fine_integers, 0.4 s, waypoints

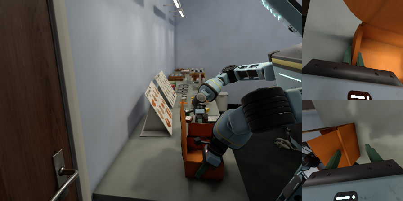R 454 -175 73, 3 74 -67, -4 -67 -74, 74. L 484 105 24, 48 -3 -87, -5 -100 1, 9. Base. Camera 558 873 552, 14 -95 -27, -99 -13 -4
45448,-17486,7278,-23095,584,-119,7447,48439,10451,2365,30172,-656,7791,946,0,0,0

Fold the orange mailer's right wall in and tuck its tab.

45190,-15534,7086,-23121,543,-112,7449,48434,10462,1561,30047,-610,7840,669,3,13,5
